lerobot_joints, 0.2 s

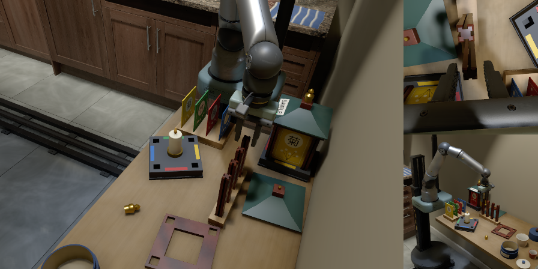R joints -4 27 28 99 -15 58 36, 508 215 163, 0 0 -100, 1 -100 0, 34. Torso joints 495. Camera 1120 321 686, -71 -27 -65, -41 91 8
{"j1.pos": -3.6, "j2.pos": 27.3, "j3.pos": 27.8, "j4.pos": 98.6, "j5.pos": -14.8, "j6.pos": 57.9, "j7.pos": 35.9, "grip.pos": 31, "t1.pos": 495.1}

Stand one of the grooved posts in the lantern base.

{"j1.pos": -3.6, "j2.pos": 28.2, "j3.pos": 27.6, "j4.pos": 99.4, "j5.pos": -14.8, "j6.pos": 56.1, "j7.pos": 36.0, "grip.pos": 12, "t1.pos": 495.2}
